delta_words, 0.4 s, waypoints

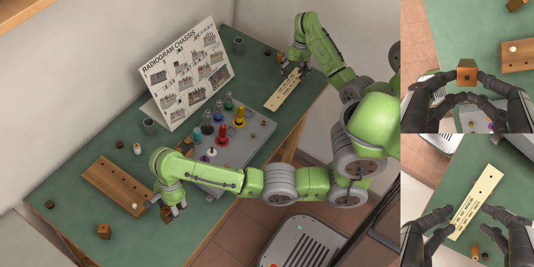R 389 1192 1172, 0 100 0, -100 0 5, 42, tips 18 -29 146, 18 29 147, -18 29 146, -18 -29 147. L -83 1162 561, -2 100 -1, -67 -1 74, 26, tips 18 20 146, 18 -22 146, -18 -7 142, -18 5 141. Base. Camera 1341, 1 81 59, 100 -1 0

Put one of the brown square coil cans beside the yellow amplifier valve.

R near 1 tipaway 0 close 1t500500500i500501500m500500500r500501500 L right 52 up 36 away 88 cw 2 tipright 1 close 15t500485494i500523491m500506497r500494497 B501500500
